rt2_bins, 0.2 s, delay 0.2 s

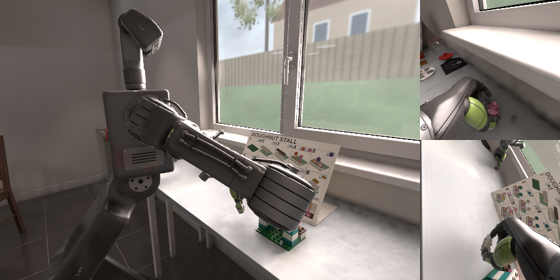R 338 -104 814, 15 -10 -98, 51 86 -1, 14, tips 15 27 124, 15 68 125, 7 44 65, -10 41 57, -21 40 52. L 522 495 802, 50 -6 -87, -13 -99 0, 30, tips 15 -16 124, 15 -78 126, 6 -44 74, -10 -40 66, -21 -39 60. Base. Camera -19 -738 1234, 35 91 -22, 93 -37 -3

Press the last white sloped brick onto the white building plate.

0 136 135 128 112 104 121 255 128 128 128 128 128 128 128 128 128 127 129 128 128 129 127 128 128 128 128 128 128 174 128 128 128 128 128 128 128 128 128 128 128 128 128 128 128 128 128 128
